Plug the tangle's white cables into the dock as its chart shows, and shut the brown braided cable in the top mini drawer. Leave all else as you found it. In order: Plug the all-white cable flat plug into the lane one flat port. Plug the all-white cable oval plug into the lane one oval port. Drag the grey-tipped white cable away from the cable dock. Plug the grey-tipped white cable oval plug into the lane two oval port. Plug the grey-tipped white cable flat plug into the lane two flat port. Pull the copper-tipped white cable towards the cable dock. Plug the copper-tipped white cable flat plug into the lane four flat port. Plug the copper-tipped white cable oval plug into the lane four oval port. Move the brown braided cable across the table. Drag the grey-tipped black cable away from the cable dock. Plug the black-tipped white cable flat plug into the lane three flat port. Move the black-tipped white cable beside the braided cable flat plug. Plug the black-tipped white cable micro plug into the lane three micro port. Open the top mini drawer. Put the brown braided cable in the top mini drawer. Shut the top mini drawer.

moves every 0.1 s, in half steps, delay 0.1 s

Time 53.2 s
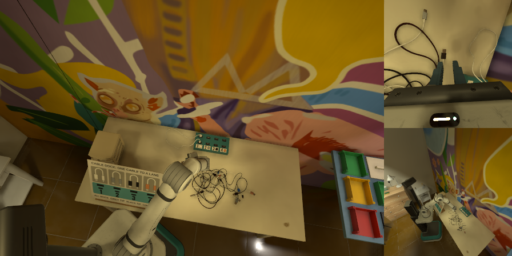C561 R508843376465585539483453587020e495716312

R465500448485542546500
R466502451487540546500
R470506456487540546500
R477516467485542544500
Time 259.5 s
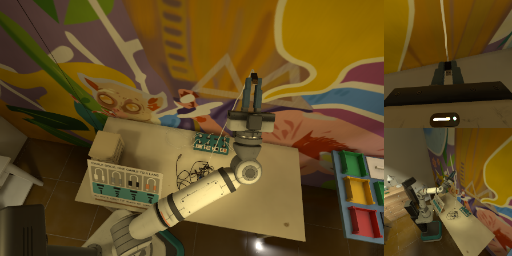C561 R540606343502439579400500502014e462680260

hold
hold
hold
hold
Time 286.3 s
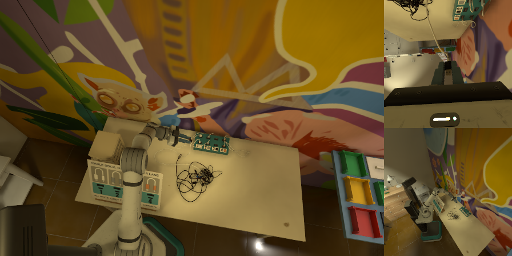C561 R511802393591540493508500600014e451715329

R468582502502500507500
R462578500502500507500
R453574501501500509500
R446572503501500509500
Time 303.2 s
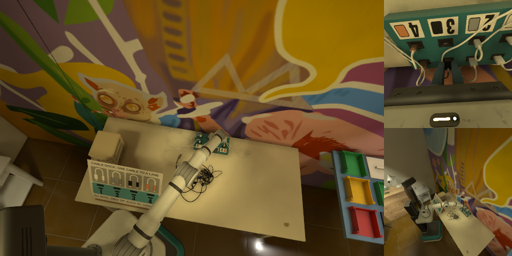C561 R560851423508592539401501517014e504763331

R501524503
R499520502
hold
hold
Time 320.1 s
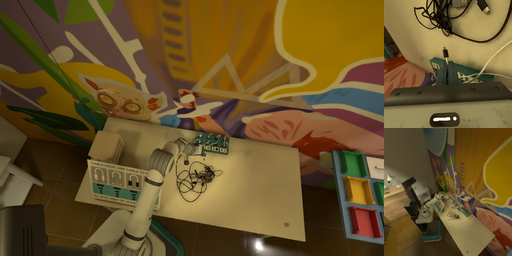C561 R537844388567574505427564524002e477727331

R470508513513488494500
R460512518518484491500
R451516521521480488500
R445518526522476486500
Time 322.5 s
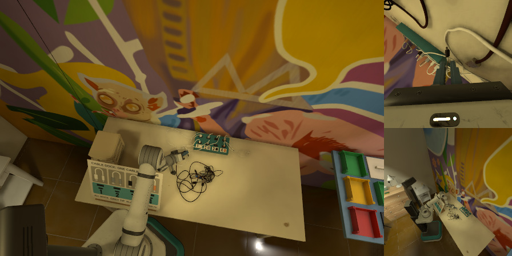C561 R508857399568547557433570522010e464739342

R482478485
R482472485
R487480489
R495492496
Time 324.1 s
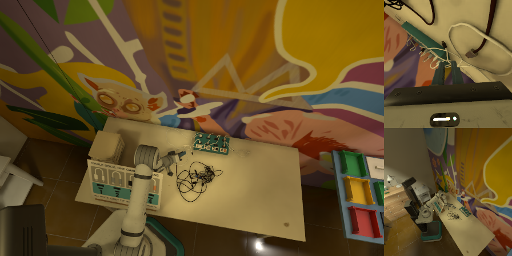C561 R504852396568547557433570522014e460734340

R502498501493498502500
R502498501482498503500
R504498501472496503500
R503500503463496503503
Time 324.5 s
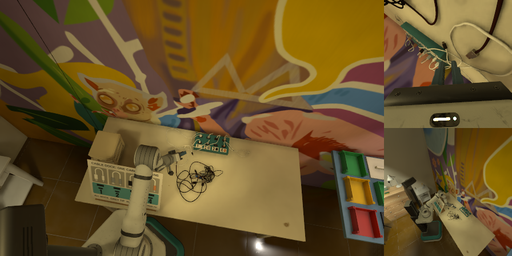C561 R505852396567553553432571515014e461732339

R503498503459496503500
R501496503461494504500
R501496503465494505500
R503496503467496504500
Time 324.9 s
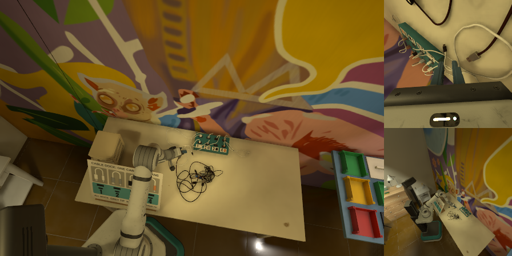C561 R505851397564567538430571492017e461727336

R504496501470496503500
R504496501470496503500
R504496501470496503500
R504496501470496503500
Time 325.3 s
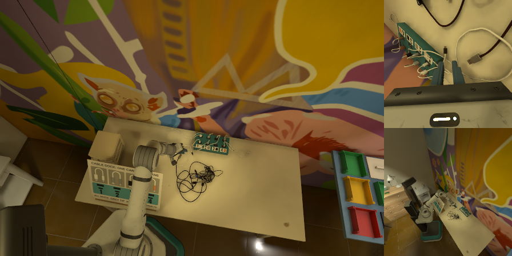C561 R506850397561576523429565474017e461726335

R506496502468496502500
R506496502467496504503
R508496501463496504500
R513498498456494504504
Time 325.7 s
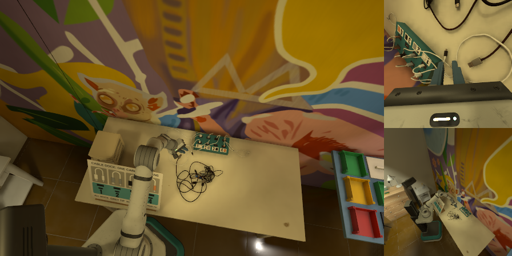C561 R507849398559581506429555457018e461729337

R519500500452494505500
R523500499448494504500
R529500501444492504500
R533502503441492506506
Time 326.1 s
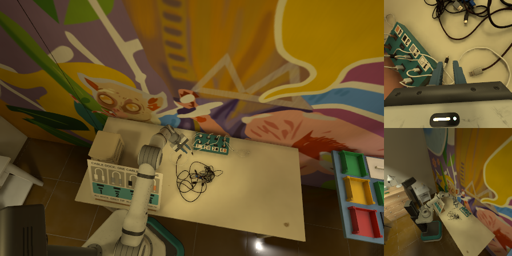C561 R512849397557579478429533437021e464738341

R535512503446492505500
R528520503453494503500
R518524502468496502500
R511522499481496500500
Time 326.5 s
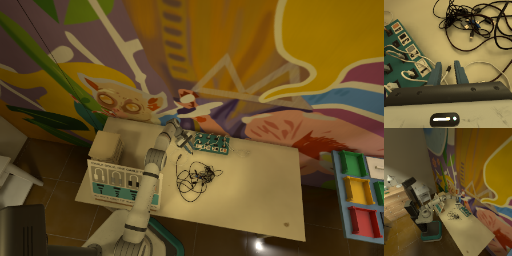C561 R518852398555568452432504427027e467762348

R504510499492498499500
R500504500
hold
hold
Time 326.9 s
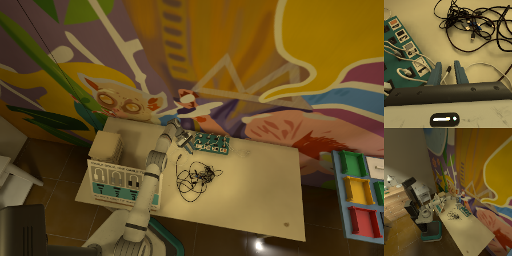C561 R519855398555566449432500426027e467771349

R500506500
R500514500500500500497
R498524499
R498528499
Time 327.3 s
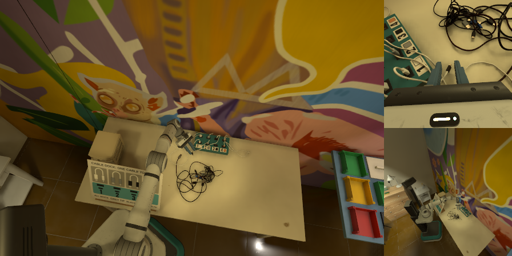C561 R519857398556565449432500426027e467772349

R498524499
R500514500
hold
hold
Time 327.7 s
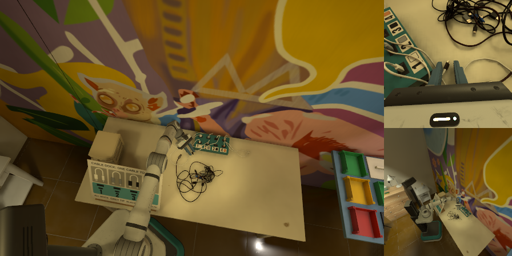C561 R518861398556565449432500426024e467777349

R500500500
hold
hold
R500500500500500500476
hold
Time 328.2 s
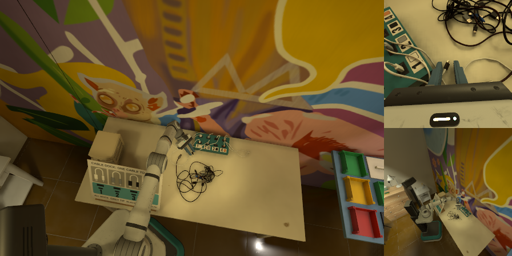C561 R518861398556565449432500426024e467777349

hold
hold
hold
hold
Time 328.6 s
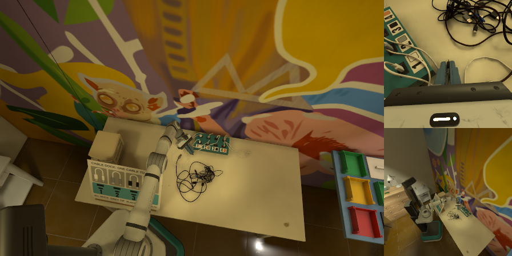C561 R518861398556565449432500426006e467777349

hold
hold
R501488498499494502500
R501474496499488504500
R502452494498478506500
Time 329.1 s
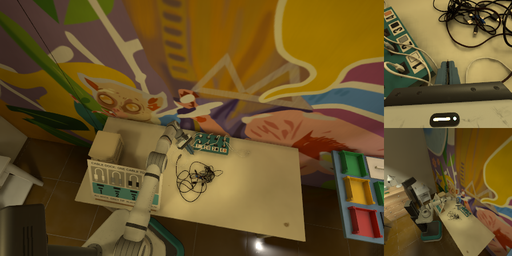C561 R519860398557566450435499424005e467775349

R505434491495470509500
R515418486494462513500
R527414482492458512500
R537416477491456514500
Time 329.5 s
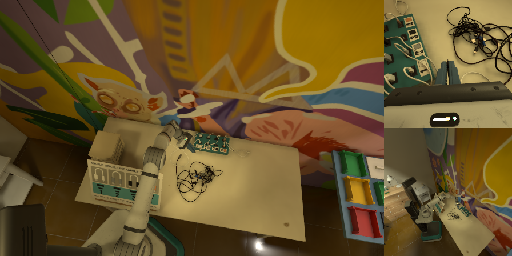C561 R521845396563568463456492411005e467753346

R544424477489456513500
R554444476487460513500
R567468476482464511500
R578496475477466507500
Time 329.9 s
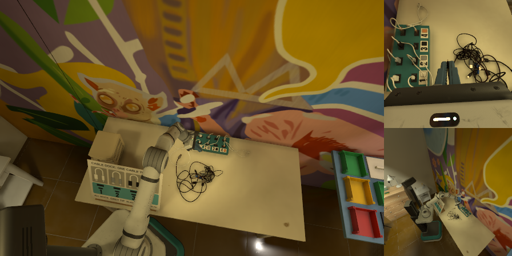C561 R532831391565572477487480403005e471731336

R586514476473470506500
R590526475471472505500
R592530476471472505500
R591530474469472504500
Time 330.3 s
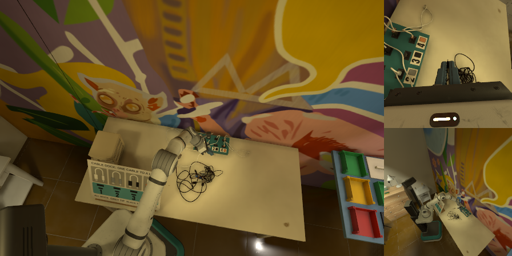C561 R551835386567570477510460409005e480733333

R590532475470472503500
R590536477472470503500
R588540477471470505500
R584546477469472504500
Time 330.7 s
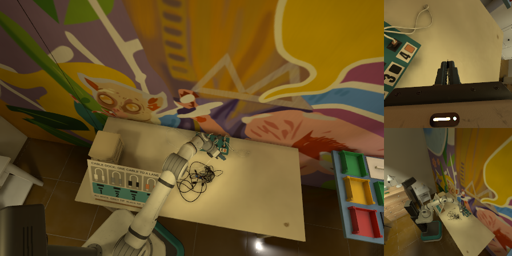C561 R571842380570567476530441425005e491742333

R579552478470472503500
R571554482473474504500
R562550485478478503500
R544542489485484501500
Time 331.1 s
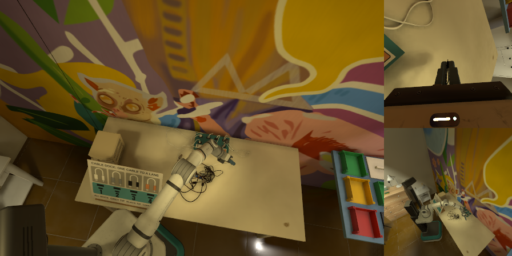C561 R588853376573564475545428446005e501756331

R525532494489490501500
R512520496
R503512499
hold
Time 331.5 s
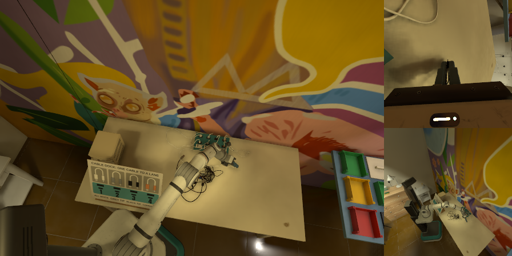C561 R593860375574563475548425454005e505765330

hold
R500498500
hold
R500498500500500500510
R500498500500498500506
R498496499502500501509
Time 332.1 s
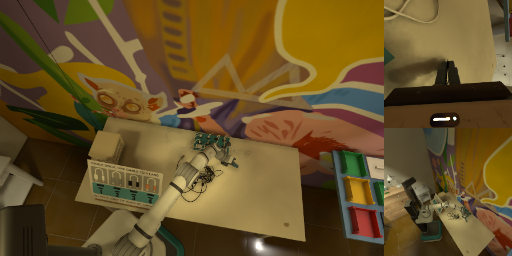C561 R593860375574563475548425454005e505766331

R492496497511502499500
R487498496522504499505
R485500495532506498500
R487500496539508498503
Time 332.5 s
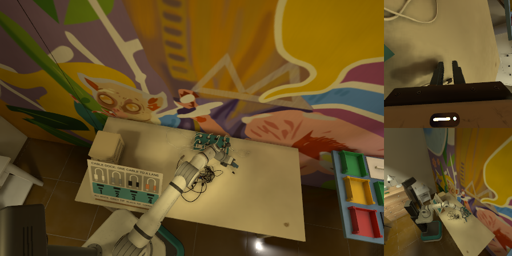C561 R591859374574564480547429448019e505761330

R491498497540508499500
R492498497543508498503
R498498499543508498500
R502496501543508498500
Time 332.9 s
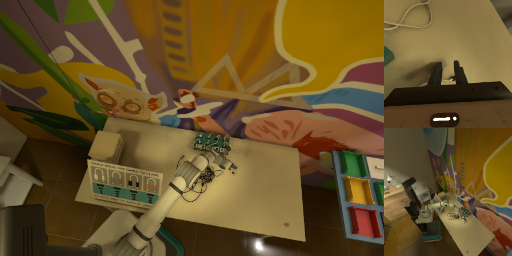C561 R589859374575566496543448426024e505752327

R506492502543508498500
R508490501542508499500
R511490499540508499500
R512490502539508498500
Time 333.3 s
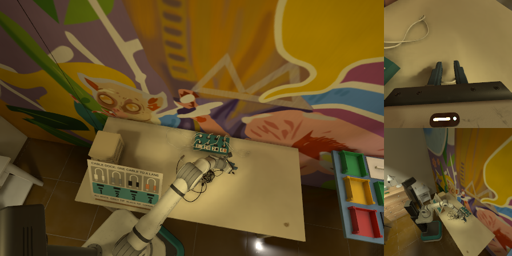C561 R590858374576564513537473411024e508747323

R510492501535508497500
R508494501530506497500
R504496501519504500500
hold
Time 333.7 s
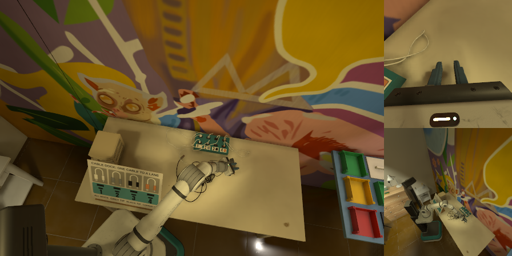C561 R593856374577558525532497405024e510746320

hold
hold
R498490499500502500500
R494480500499506502497
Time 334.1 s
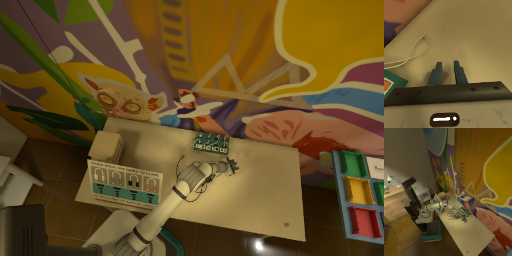C561 R593856374577558526532500405024e510746320

R481474506499510504500
R466472512498514506500
R453478516497518508500
R446484516499518508500
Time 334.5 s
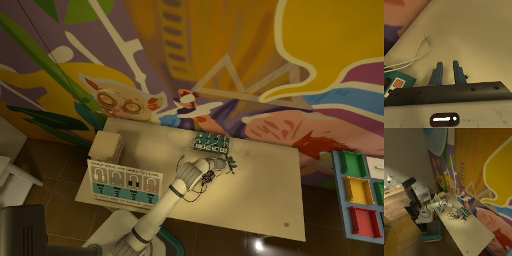C561 R587851376577561519523500403021e506741321

R455492515497512508500
R472496509498508506500
R488498504
hold
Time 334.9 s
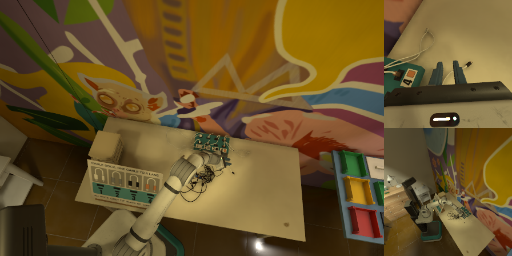C561 R579849379576564511515500401021e500738325

R500500500
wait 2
R502502494500508500500
R508504488500520500500
R515508480501534498500
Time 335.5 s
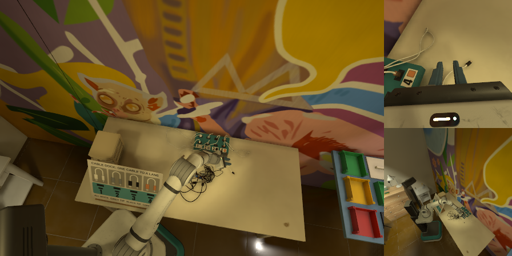C561 R579849378576565510513500401021e500739325

R518514472501548498500
R520518466498556499500
R520518466498560499500
R518518466500560500500
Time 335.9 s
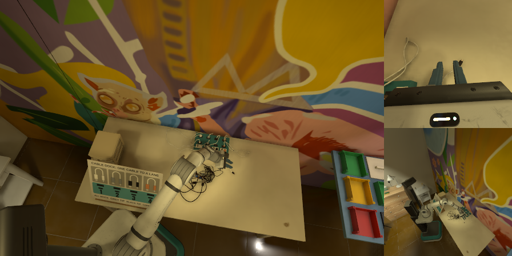C561 R583852373575564485480500402021e501748329

R515516469500554500500
R510512476500540500500
R505508485500526500500
R503502492500514500500
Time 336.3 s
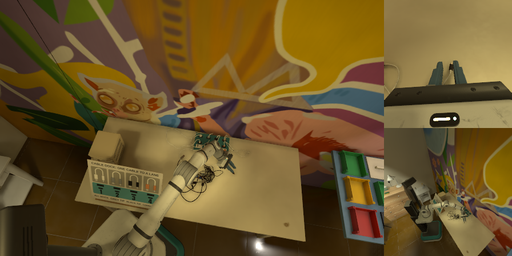C561 R586856366563564457444500417021e504763331

R501500496
hold
hold
R500504500
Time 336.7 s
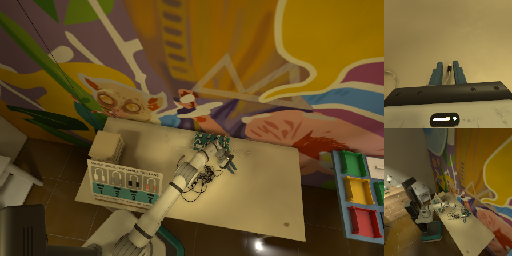C561 R586856365560565453439500421021e505766331

R499510497
R499516497
R499516497
R501514498
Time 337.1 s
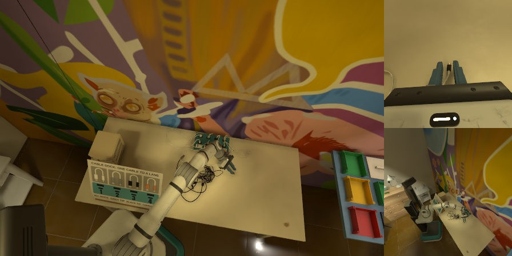C561 R586859365561564453439500421021e505767331

R500512500
hold
hold
hold
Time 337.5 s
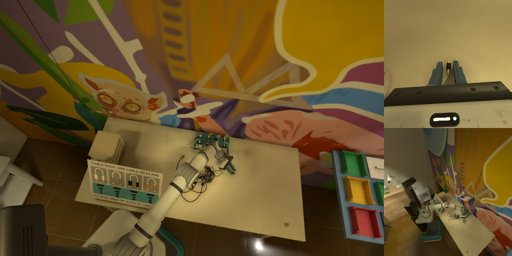C561 R586861365561564453439500421021e505769331

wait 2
R501504498
R501506498
R500508500
R498508499
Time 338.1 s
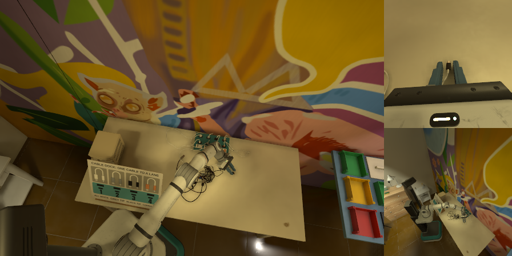C561 R586861365561564453439500421021e505770331

R500500500
hold
hold
R498500499
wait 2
R500500500500500500479
R498500499
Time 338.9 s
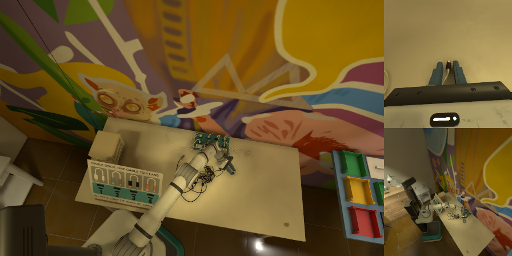C561 R586862365561564453439500421021e505770331

hold
hold
hold
hold
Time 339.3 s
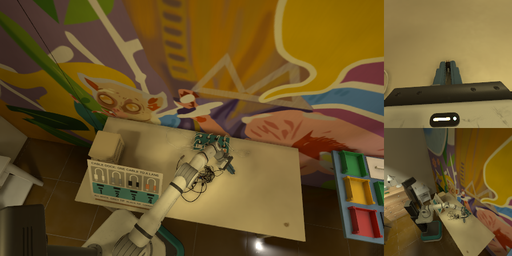C561 R586862365561564453439500421009e505770331

R500490500506502502500
R497478501513508504500
R497458503524514510500
R494444506534518513500
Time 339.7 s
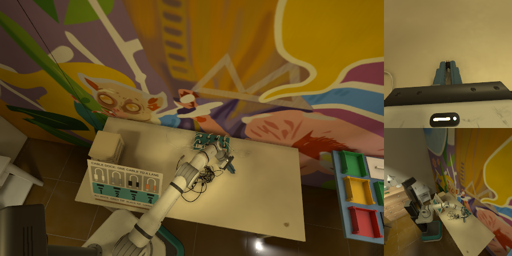C561 R586859365557569456436504423009e505767331

R487428515543524516500
R479422525550528521500
R472424539554530522500
R466430550554530522500
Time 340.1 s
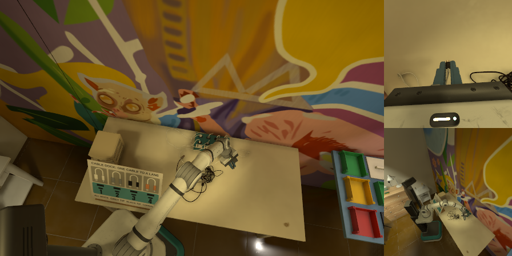C561 R582843369540588473422518440009e506748324

R459442560552530522500
R453454571554530522500
R448466580554530522500
R447476582554530522500
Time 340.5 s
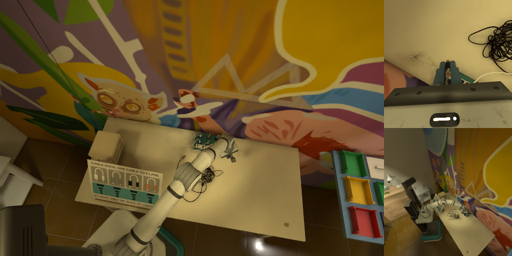C561 R573832383523597504408523468009e505735319

R450492580552528520500
R454506573551526519500
R465522562546524520500
R475534551540522518500
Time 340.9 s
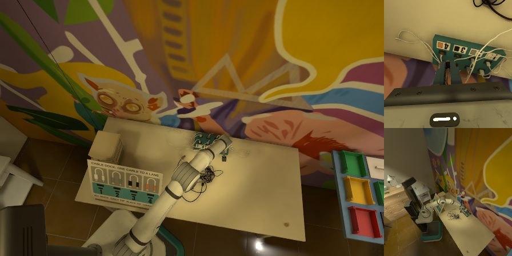C561 R563831400512592536401515495009e502730317

R483542539535518514500
R485542531530516510500
R490542524525514508500
R492540518519510506500
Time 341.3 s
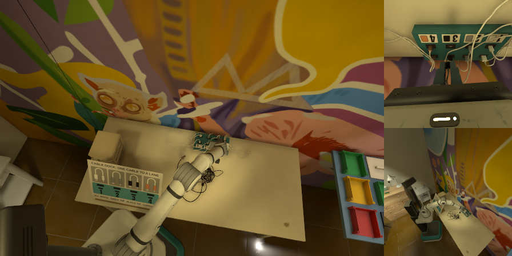C561 R559839408510582556401504511009e504733319

R496538511513508504500
R497532508509506503500
R497524503
R497516501
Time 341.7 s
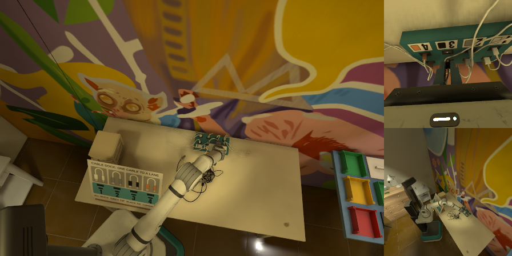C561 R558847410510577563401500517009e506739320

hold
R500502500
R500500500
hold
hold
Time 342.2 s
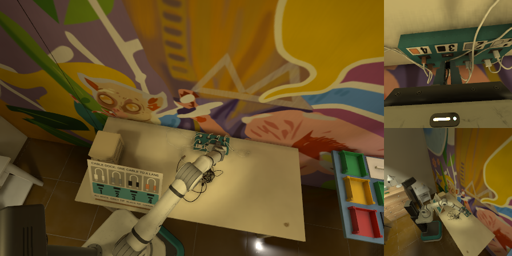C561 R558848410510577563401500517009e506741321

R502506501
R501514503497500501500
R501516503
R500510500
R501508498
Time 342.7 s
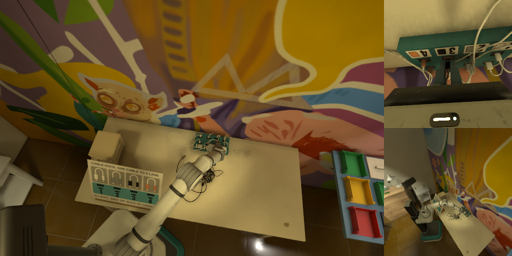C561 R559851411510578562401499517009e507743322

R500506500
hold
hold
R498504499
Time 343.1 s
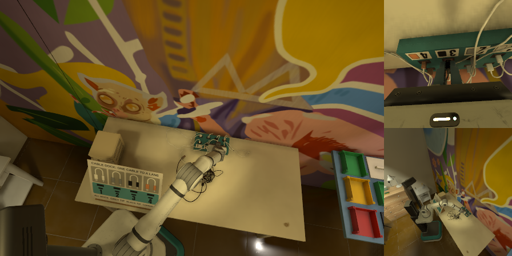C561 R559852410510577562401499517009e507744322

R496504501
hold
R494504500
R493504502
